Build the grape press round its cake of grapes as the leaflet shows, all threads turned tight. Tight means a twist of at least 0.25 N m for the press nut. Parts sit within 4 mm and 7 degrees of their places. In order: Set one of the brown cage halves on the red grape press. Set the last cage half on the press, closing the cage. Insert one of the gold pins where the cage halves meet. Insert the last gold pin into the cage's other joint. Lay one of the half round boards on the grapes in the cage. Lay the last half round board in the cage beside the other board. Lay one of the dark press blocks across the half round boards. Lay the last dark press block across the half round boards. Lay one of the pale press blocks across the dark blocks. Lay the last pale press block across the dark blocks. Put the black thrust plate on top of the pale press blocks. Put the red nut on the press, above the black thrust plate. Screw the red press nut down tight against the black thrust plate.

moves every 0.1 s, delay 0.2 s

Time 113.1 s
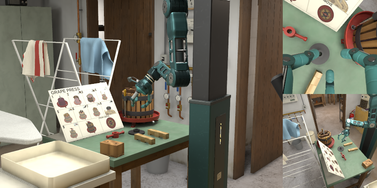C510 R496616792467588536568496573050t500467653i529517652m471517652e547568723

R511527454477501483500
R510525456478503480500
R510525457481504478500
R510524460485505480500
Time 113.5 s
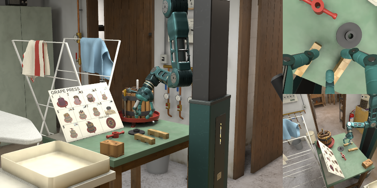C510 R502628772486599507569505572050t500467653i529517652m471517652e550568721

R508523470491504485500
R506521482496503491500
R503516492
R501510498
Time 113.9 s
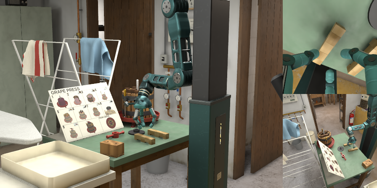C510 R506638757511599489574499568050t500467653i529517652m471517652e553568725

hold
R499501501
R499500500500500500500
hold
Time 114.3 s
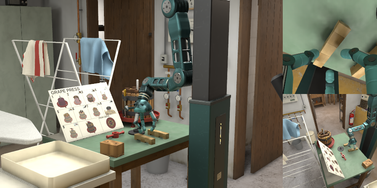C510 R507641756513598488574498567050t500467653i529517652m471517652e553568725

R500500500
R500501500
R501505500501500500500
R501510500502500501500
R501517500503500502500
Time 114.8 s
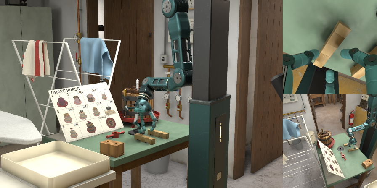C510 R506641756513598488574498567050t500467653i529517652m471517652e553568726

R501521500504500502500t500503500i498499500m502499500
R501518500t500505500i496498500m504497500
R500511500t500505500
R500505500t500505500i496498500m504497500
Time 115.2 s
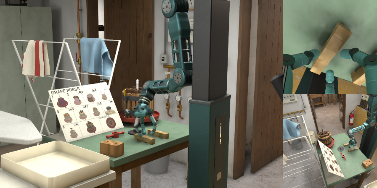C510 R507648756511599492574497567049t500467653i529516652m471516652e553568725

R500502500t500505500i496498500m504497500
Rt500500499i496498500m501500500
Rt500503499i498499499m503498499
Rt500507497i494497497m507496497
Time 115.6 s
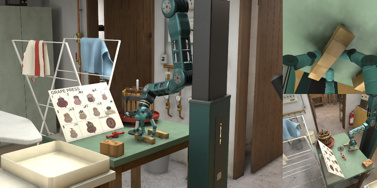C510 R507651756511599493574497567039t500472653i525514653m476514653e553568726

Rt500511497i491495496m511494496
R500499500i490494496m511494495
R500496500t500510496i492495497m509495496
R500490501m507496497
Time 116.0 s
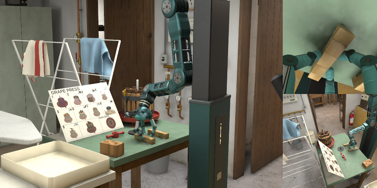C510 R507651756511599493574497567035t500472653i522513651m479512652e553568726

R499479503500501500500t500511496i495496498m506496498
R497468509499503500500
R493460521499508501500
R489458535499512501500
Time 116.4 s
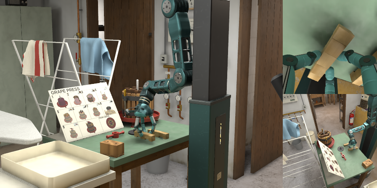C510 R507645757511599493575497566033t500472653i520512651m480512651e554568725

R487458544500516501500i495496498m505495497
R486459548500518500500i496495498m505495497
R486461548500518500500i496495498m505495497
R486461549501518500500i496495498m505495498
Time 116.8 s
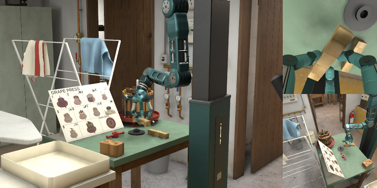C510 R502628771507599490586499552033t500472653i520512651m480512651e549569729

R486461548501519500500i496495498m504495498
R485461548501519500500i496495498m504495498
R485462548501518501500i496494498m504494498
R485462549501518501500i496494498m504494498
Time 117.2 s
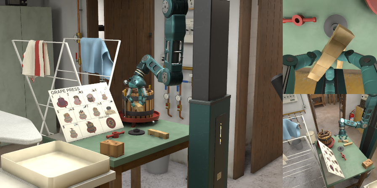C510 R496612791504599489596499527033t500472653i520512651m480512651e540570743

R486463550501519500500i497494498m504494498
R485464550501519500500i497494498m504494498
R483469551501518500500i497494498m504494498
R480476553501517500500i497494498m504494498
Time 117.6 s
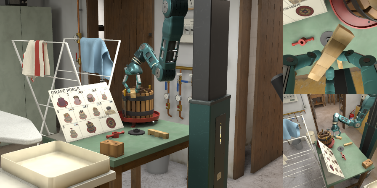C510 R490597811501599489600499501033t500472653i520512651m480512651e533566760

R478486555501516500500t500512496i497494498m503494498
R478494557500515500500i497494498m503494498
R481499558500515500500i497494498m503494498
R486500559501515500500i498494498m503494498
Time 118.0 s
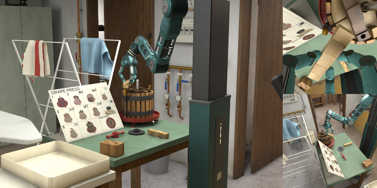C510 R482588833499599490597499477033t500472653i521512651m480512651e525558778

R497501558501517501500i498494498m503494498
R509501555500519501500i498493498m503494498
R526504540500521502500i498493498m503494498
R537507523501521502500i498493498m502493498
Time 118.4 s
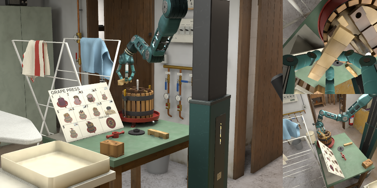C510 R478588857496599489590499456034t500472653i521512651m480512651e520545794

R533514505501516501500i498493498m502493498
R520516496502510501500i498493498m502493498
R508516494501505500500i498493498m502493498
R502512497i498493498m502493498
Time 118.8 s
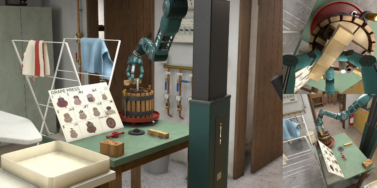C510 R490591865492599490576500435034t500472653i521512651m480512651e525544797

Ri498493498m502493498
R499502500i498493498m502493498
Ri498493498m502493498
Ri498493498m502493498
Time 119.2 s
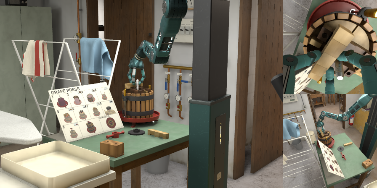C510 R491596864491599491574501432034t500472653i521512651m480512651e527547794

Rt500512495i498493498m502493498
Ri499493498m502493498
R499501500i499493499m502493499
R499502501501499501500i498493499m502493499
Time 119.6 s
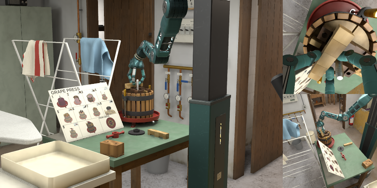C510 R491596864491599491574501433034t500472652i521512651m480512651e527547794

R499503501i498493499m502493498
R500504500501500500500i498493499m502493498
R500504499i498493498m502493498
R500504499i498493498m502493498
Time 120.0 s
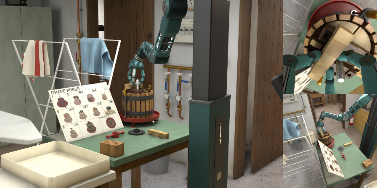C510 R490597865491599492574502433034t500472652i521512651m480512652e527547794

R500504500i498493498m502493498
R500504500i498493498m502493498
R500504500i498493498m502493498
R500504499i498493498m502493498
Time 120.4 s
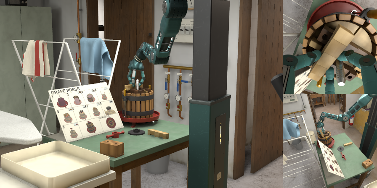C510 R490598864491599493574502433034t500472652i521512651m480512651e527548794

R500503499t500506498i499497499m501497499
Rt500501500i500500501m500500501
Rt500499500i501501500m499500500
Rt500499500i502501500m498501500
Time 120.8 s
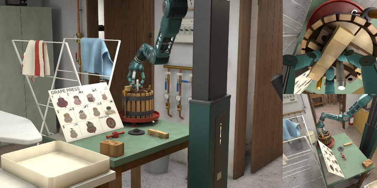C510 R491600864491599493574502433034t500471653i521512651m479512651e527548793

R500501500t500499499i503502500
Rt500498499i503502500m497502500
Ri504502501
Rt500499500i504502501
Rt500501500i504502501
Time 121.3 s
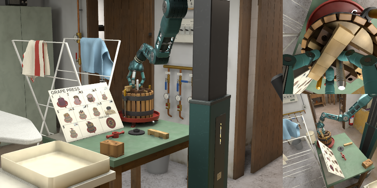C510 R490600864491599493574502433039t500469652i522513651m477513652e527548793

Ri504502501
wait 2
R501497500i504502502
R501492499t500498500i506503502m498501500
R503484496504498501500m496502500
R506478492509495502500i502501500
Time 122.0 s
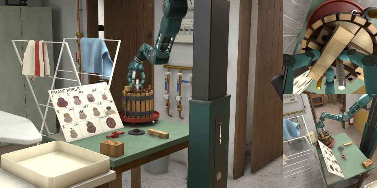C510 R491599864491599493574502433042t500469652i525515651m476514652e527548793

R511475487517490503500m497502501
R513475484523485503500
R513478483526480502500
R511481483527478500500
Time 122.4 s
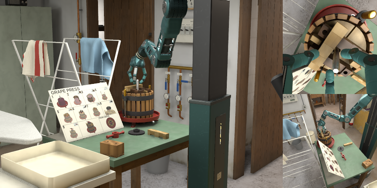C510 R493591862489599505578512439049t500467652i529517652m472516652e530554787

R509490480526476497500
R508499477523475494500
R508510477519473491500
R508516479517472488500
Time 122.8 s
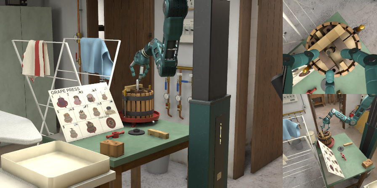C510 R497584855482591536592529473050t500467652i529517652m471517653e536563771

R508517480515472486500
R509514479513472484500
R510512477510471482500
R510511476509471482500
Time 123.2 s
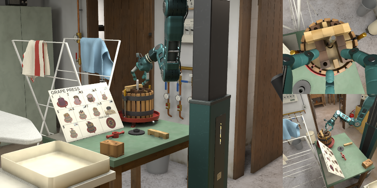C510 R501588847479583551598515516050t500467652i529517652m471517653e539567759

R511512475508472482500
R511515473508472481500
R509519472509472481500
R508522471510473482500
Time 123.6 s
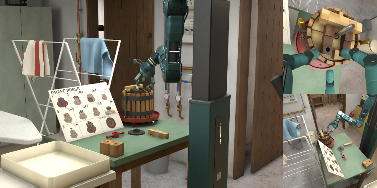C510 R505593837478581554584487553050t500467652i529517652m471517653e540568754

R508524471510474482500
R508524470511474481500
R508523471510474481500
R508522471508473481500
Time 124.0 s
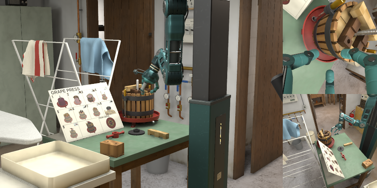C510 R509602825477579557551460576050t500467652i529517652m471517653e541569744

R509520472506473480500
R510519472505473480500
R511518473504472480500
R511517474502472480500
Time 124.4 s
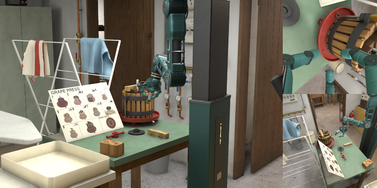C510 R512611813477578558507442581050t500467652i529517652m471517653e544569732

R511517475500472480500
R511518475499472480500
R511521476496471481500
R511522477493471483500
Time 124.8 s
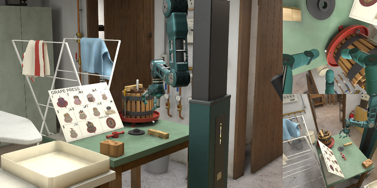C510 R517618802478583551460444572050t500467652i529517652m471517653e548568725

R511523478491471484500
R511523477489472485500
R511523475486474486500
R509521474484477487500
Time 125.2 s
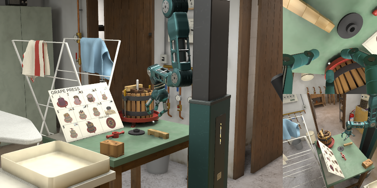C510 R521627792481591536422464551050t500467652i529517652m471517653e551568723

R506520480486484490500
R503519488490491493500
R501516494495496496500
R499511498
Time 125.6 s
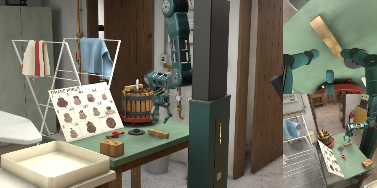C510 R525636782490599512405487528050t500467652i529517652m471517653e551568726

hold
R500501500
hold
hold
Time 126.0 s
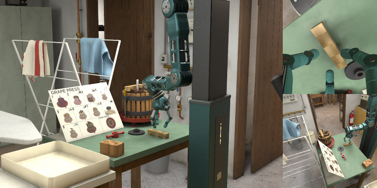C510 R525641780493600507403492525050t500467652i529517652m471517653e550569728

R500504500499501498500
R500510501498501496500
R499517501497500494500
R499521501496500493500t500502500i498499500m503498500
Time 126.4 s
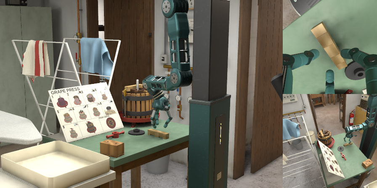C510 R526642780494600507404493525050t500467652i529517652m471517653e550569728

R500519501t500504500i496498500m505497500
R500512501499500498500
R500506500t500504500i496498500m505497499
Rt500504500i496498500m504498500
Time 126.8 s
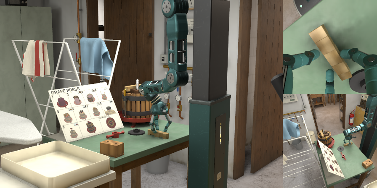C510 R526649780502600502403502526046t500469652i527516652m473515653e545570734

Rt500504500i501500500
Rt500501500i498499499m502499499
Rt500503498i493496497m506496497
Rt500506497i488493495m510494495
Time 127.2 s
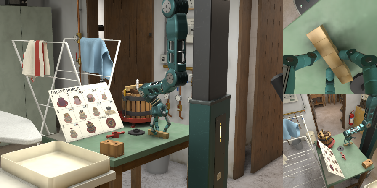C510 R526651780503600502403502526038t500474652i526515653m477513653e545570735

R500499500
R500495500
R500490501
R501481504501497502500
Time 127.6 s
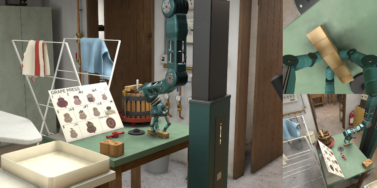C510 R526650780502600502403502526033t500476651i525514652m481511651e545570735

R501472510501492503500
R498467522501484503500
R493466534500477501500
R488464541499473499500
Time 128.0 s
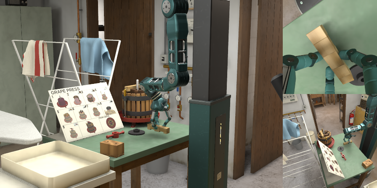C510 R526642783500600503402499518033t500476651i525514652m481511651e547569733

R485462542498473497500
R484461541498473497500
R484460541499473497500
R485460541499473498500
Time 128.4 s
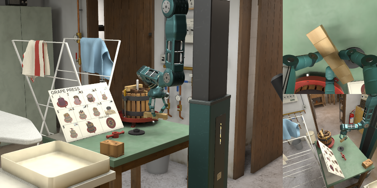C510 R521627799500600501402500482033t500476651i525514652m481511651e542570739

R486461542500473499500
R486462542500473500500
R485462543500473500500
R485463544500473500500
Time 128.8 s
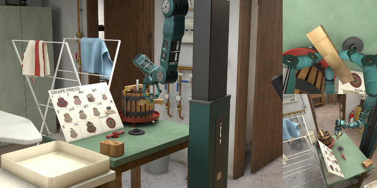C510 R515611816502600501416502447033t500476651i525514652m481511651e534568751

R485464544500473500500
R484467545499473499500
R482472547500473500500
R481482547500474501500
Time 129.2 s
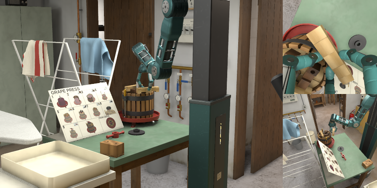C510 R509596834502600500442501419033t500476651i525514652m481511651e528564764

R481493545500477501500
R485506533499484501500
R490515518499491501500
R495517506500496501500
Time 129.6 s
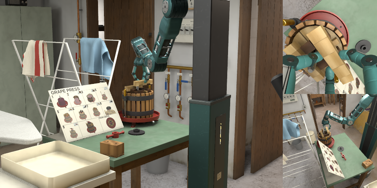C510 R501590853502600500473500404033t500476651i525514652m481511651e522557779

R498512500
hold
hold
hold
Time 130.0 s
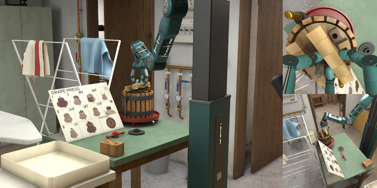C510 R499595856501600499478499402033t500476651i525514652m481511651e522555782

hold
R500503501500501500500
R499505502500502500500
R499505502
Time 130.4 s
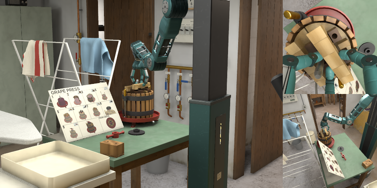C510 R499595856501600499478500403033t500476651i525514652m481511651e522555782

R500504501
R500504500
R500504499
R500504499
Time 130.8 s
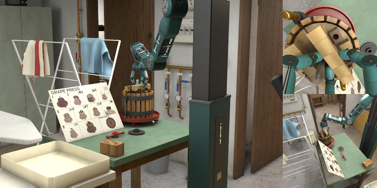C510 R499598857501600499476500403033t500476650i525514652m481511651e522555782

R500504500
R500505500
R500505500
Rt500500501i492495497m502499499
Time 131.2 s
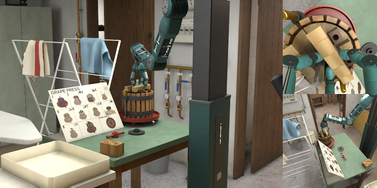C510 R499599857501600500476500403032t500477650i525515652m482510650e522555781

R500503500t500494502i497498499m495503501
Rt500491502i501501500m491505502
Rt500491502i502501501m490506503
Rt500494501m492505502
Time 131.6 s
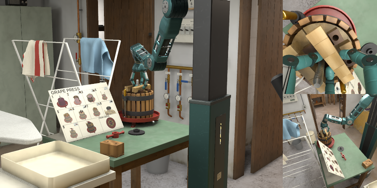C510 R499600856501600500476500403036t500475651i526515652m480511650e522555781

Ri501501500m496503501
Rt500497501
Rm497502501
hold
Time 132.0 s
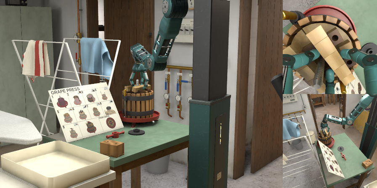C510 R499600856501600500476500403047t500468652i528516653m473516652e522555781

Ri499500500m498501501
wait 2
R501501499501500501500
R502500499503500504500t500501500
R503499498505499506500t500501500
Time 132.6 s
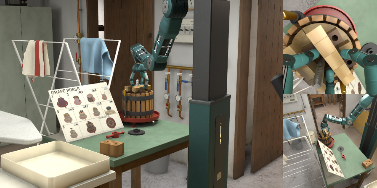C510 R499600856500600500476500403049t500467653i528516653m472516652e522555781

R503498497507498507500
R503498497508498507500t500502500m501499500
R503498498507499506500t500506500i496497500m505497500
R502498499505499505500
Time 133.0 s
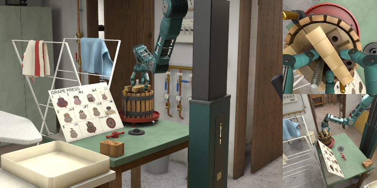C510 R500600856493600506477504403049t500468653i528516653m471517653e525559777

Rt500501499i496497500m506497499
Rt500502499i499499499m502499499
Rt500506498i495497498m506497498
Rt500508498i492495497m508495497
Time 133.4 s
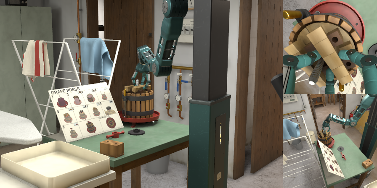C510 R500599856486598513478510403041t500472653i525514653m475514653e529562772

Rm508495497
Ri491495496
Ri490494497
Ri490494496m505498498
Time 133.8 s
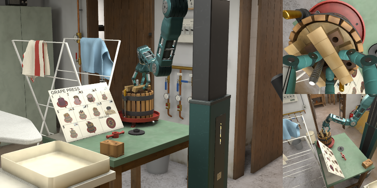C510 R500599856486598513478510403035t500475652i525514652m478513652e528562772

Rm505498498
R499498500498500498500
R498495501494501494500m505498498
R496492503491501491500m505499498
R495492504490501490500m505499498
R497494503492501492500m506499498
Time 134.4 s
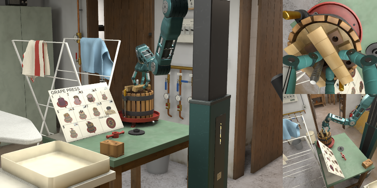C510 R500598856491599508478506403035t500476652i524514652m479512652e527560774

R499496501t500505498i489494496m507499498
R500498499499500499500t500506498i487493495m508498498
Rt500507498i487493495m509498497
Ri488493495m509498497
